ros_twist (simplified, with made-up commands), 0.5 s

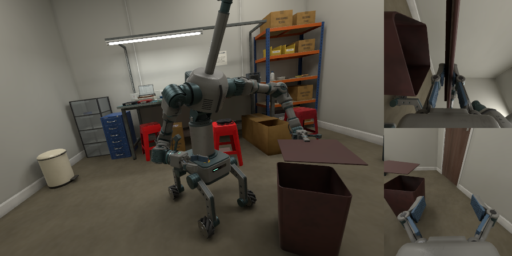R 410 -289 588, 86 50 -8, 50 -85 18, 96. L 507 354 505, 59 -81 2, -2 1 100, 13. Base. Camera 887 -609 893, -83 50 -26, 54 83 -12

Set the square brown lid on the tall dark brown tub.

right_twist: {linear: {x: 0.000, y: 0.000, z: 0.000}, angular: {x: 0.00, y: 0.00, z: 0.00}}
right_gripper: {position: 0.096}
left_twist: {linear: {x: -0.011, y: -0.018, z: -0.036}, angular: {x: 0.00, y: 0.01, z: -0.10}}
left_gripper: {position: 0.000}
cmd_vel: {linear: {x: 0.000, y: 0.000}, angular: {z: 0.000}}
